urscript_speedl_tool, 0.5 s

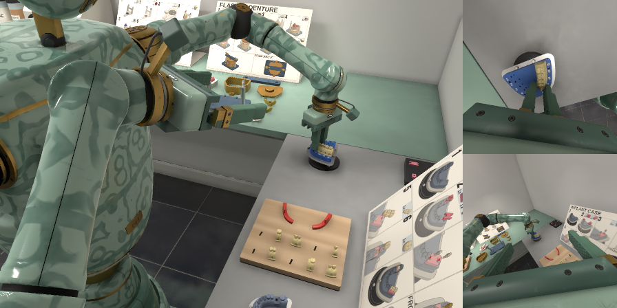R -3 246 500, 70 29 65, 66 7 -75, 110. L 252 609 909, 1 100 1, -81 1 -58, 15. Base. Camera 1533, 0 58 82, 100 0 0

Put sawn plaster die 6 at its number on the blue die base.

speedl(in_tool([0.000, 0.000, 0.000, 0.00, 0.00, 0.00]), a=5) # right
rq_move(0) # right
speedl(in_tool([0.001, 0.002, -0.019, 0.00, 0.00, 0.00]), a=5) # left
rq_move(185) # left
set_base([0.000, 0.000, 0.000])
